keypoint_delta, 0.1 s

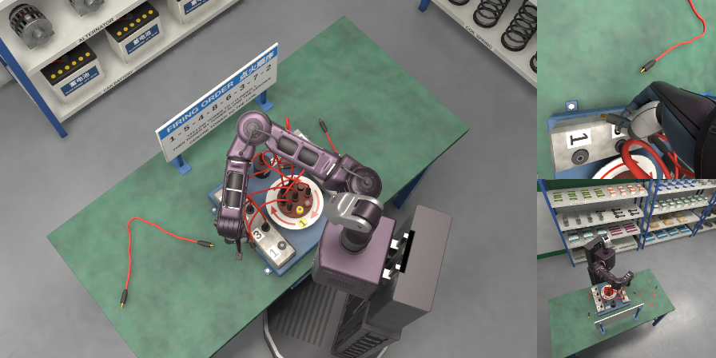R -40 1638 467, 66 74 8, -75 65 12, 2, tips 13 30 104, 13 50 105, 6 38 53, -8 36 47, -18 35 43. Base. Camera 1744, 1 93 38, 100 -1 0

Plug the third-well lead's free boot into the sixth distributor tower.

R510446481478510549484503542t502521491i504480491m500500500r500500500l500500500 B500500500
